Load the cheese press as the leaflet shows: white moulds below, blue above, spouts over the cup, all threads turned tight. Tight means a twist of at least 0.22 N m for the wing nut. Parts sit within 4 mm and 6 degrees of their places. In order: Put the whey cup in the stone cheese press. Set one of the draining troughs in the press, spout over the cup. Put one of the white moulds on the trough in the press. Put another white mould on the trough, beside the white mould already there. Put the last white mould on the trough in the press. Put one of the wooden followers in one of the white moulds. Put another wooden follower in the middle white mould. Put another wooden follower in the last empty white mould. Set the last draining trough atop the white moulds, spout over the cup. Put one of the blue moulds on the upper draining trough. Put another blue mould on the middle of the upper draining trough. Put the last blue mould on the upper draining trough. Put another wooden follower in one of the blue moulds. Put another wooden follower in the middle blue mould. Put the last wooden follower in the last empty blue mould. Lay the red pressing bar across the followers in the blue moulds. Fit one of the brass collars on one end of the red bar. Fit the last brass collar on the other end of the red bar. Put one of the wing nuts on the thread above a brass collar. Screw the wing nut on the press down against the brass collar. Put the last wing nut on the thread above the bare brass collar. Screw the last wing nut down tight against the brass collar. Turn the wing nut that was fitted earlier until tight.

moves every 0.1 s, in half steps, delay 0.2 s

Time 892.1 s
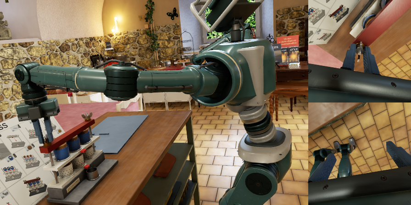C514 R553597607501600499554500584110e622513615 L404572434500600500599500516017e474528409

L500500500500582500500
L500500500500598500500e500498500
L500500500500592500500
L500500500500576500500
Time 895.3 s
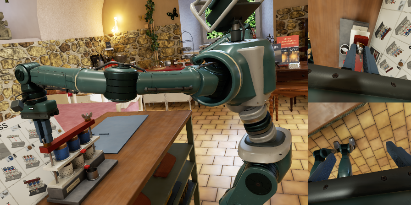C514 R553597607501600499554500584110e622513615 L404572435500600500409500542016e473529409

L498500499500566500500
L500500500500564500500
L500500500499564502500e501494498
L500500500499564502500
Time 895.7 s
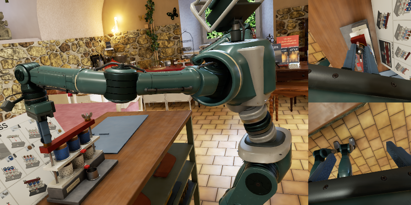C514 R553597607501600499554500584110e622513615 L404572435501600500438500578016e473529409

L500500500500564500500
L500500500500564500500
L500500500500558500500
L500500500500550500500
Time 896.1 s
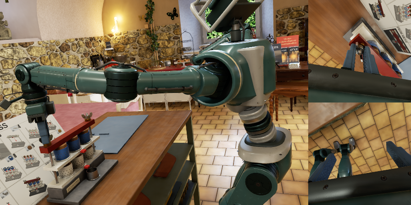C514 R553597607501600499554500584110e622513615 L404572434500600500479500598017e474529409

L500500500500532500500
hold
hold
L500500500500504500535
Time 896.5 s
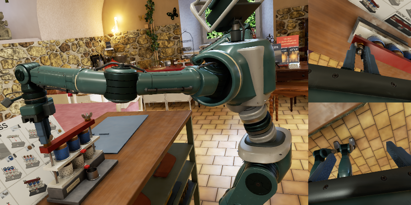C514 R553597607501600499554500584110e622513615 L404572435500600500510500599017e473529409

hold
hold
hold
hold
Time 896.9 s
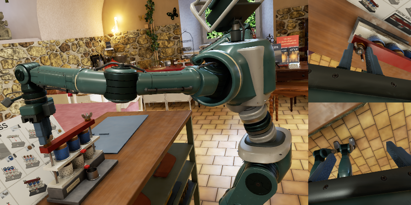C514 R553597607501600499554500584110e622513615 L404572435500600500512500599031e473529409

hold
hold
hold
L500500500500458500500
L500500500500416500500
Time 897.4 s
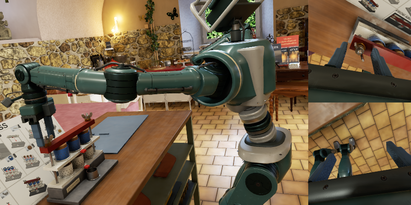C514 R553597607501600499554500584110e622513615 L404572435500600500512500599052e473529409

L500500500500396500500
L500500500500396500500e499492502
L500500500500398500500
L500500500500396500500
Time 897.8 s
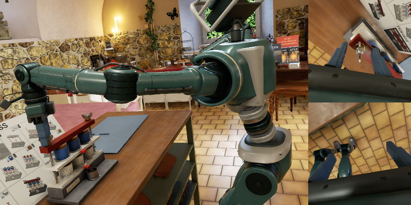C514 R553597607501600499554500584110e622513615 L404572435500600500465500594052e473530409

L500500500502396501500
L500500500502394501500
L500500500500396500500
L500500500500398500500
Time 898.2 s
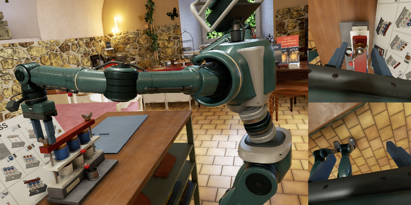C514 R553597607501600499554500584110e622513615 L404572435500600500416500554052e474529409

L500500500500396500500
L500500500500396500500e503494499
L500500500500394500500
L499500502502398501500
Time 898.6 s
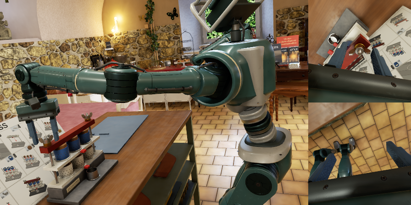C514 R553597607501600499554500584110e622513615 L404572435500600500404500473052e474529409

L500500500502398501500
L500500500500396500500
L500500500500396500500
L500500500500396500500e502494501
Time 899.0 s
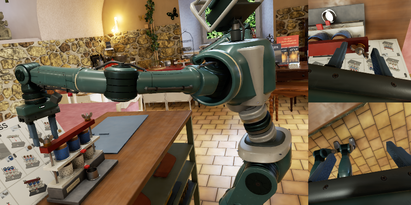C514 R553597607501600499554500584110e621513615 L404572435500600500448500415052e474529409

L500500500500396500500
L500498500500402500500
L500500500500436500500
hold
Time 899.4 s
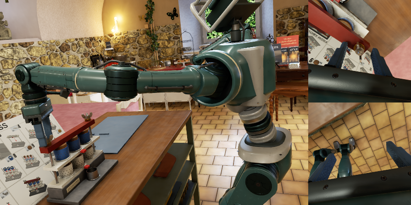C514 R553597607501600499554500584110e622513615 L404572434500600500520500402052e474528409

hold
hold
L500500500500504500460
L500500500500508500460
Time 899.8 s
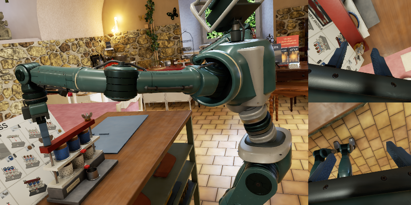C514 R553597607501600499554500584110e622513615 L404572434500600500547500411052e474528409

L500500500500514500460
L500500500500516500500
L500500500500520500500
L498500499500524500460
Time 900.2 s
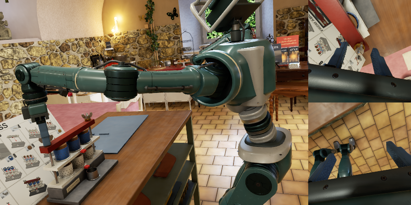C514 R553597607501600499554500584110e622513615 L404572435500600500542500409052e474528409

L500500500500538500464
L500500500500554500500
L500500500500562500500
L500500500500562500500
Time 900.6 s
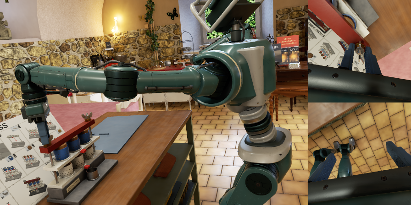C514 R553597607501600499554500584110e622513615 L404572434500600500524500403018e474528409

L500500500500564500500
L500500500500566500500
L500500500498566499500e502494501
L500500500500566500500
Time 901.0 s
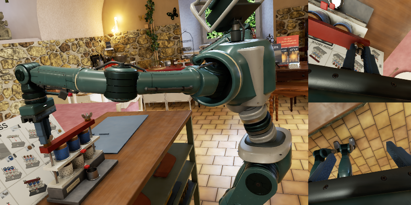C514 R553597607501600499554500584110e622513615 L404572435500600500480500402017e474529409

L500500500500556500500
L500500500500478500500
hold
hold
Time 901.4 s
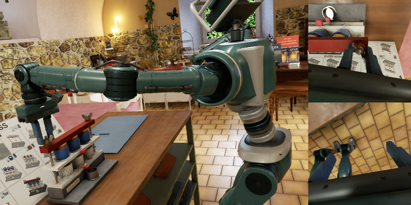C514 R553597607501600499554500584110e621513615 L404572434500600500445500416027e474528409

hold
hold
L500500500500506500515
hold
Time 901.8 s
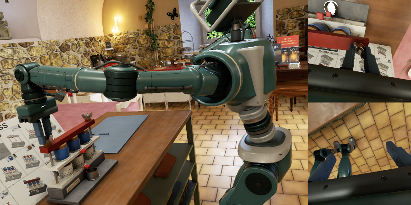C514 R553597607501600499554500584110e622513615 L404572434500600500462500408019e473528409

hold
hold
hold
hold
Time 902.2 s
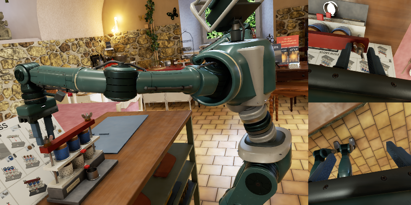C514 R553597607501600499554500584110e622513615 L404572434500600500460500408034e473528409

L500478500
L503454499
L515432495
L531426489
L557438479
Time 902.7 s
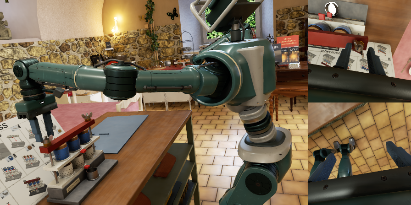C514 R553597607501600499554500584110e622513615 L404567434500600500459500409034e473527410

L581456469
L586470467
L574476473e541514450
L554484481e535500465
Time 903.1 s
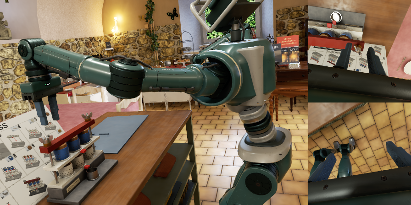C514 R553597607501600499554500584110e621513615 L412556432500600500459500409034e479526402

L536490487e528494475
L518496493
L507500499498498499500
hold
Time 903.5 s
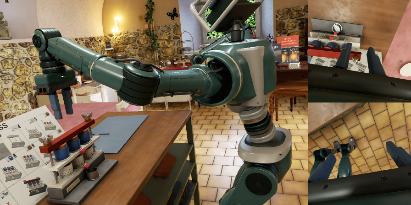C514 R553597607501600499554500584110e622513615 L427551426500600500459500409034e486528394

hold
hold
hold
hold
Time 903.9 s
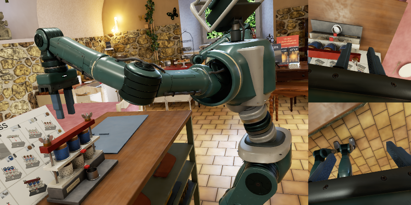C514 R553597607501600499554500584110e622513615 L428551426500600499460499408034e487528393

hold
hold
hold
hold
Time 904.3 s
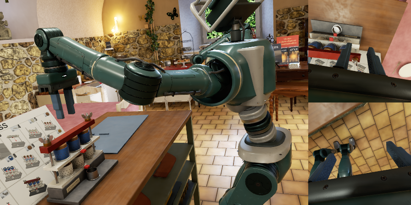C514 R553597607501600499554500584110e622513615 L428551426500600499460499408034e487528393

hold
hold
hold
hold
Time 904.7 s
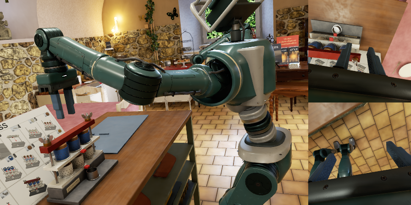C514 R553597607501600499554500584110e622513615 L428551426500600499460499408034e487528393

done
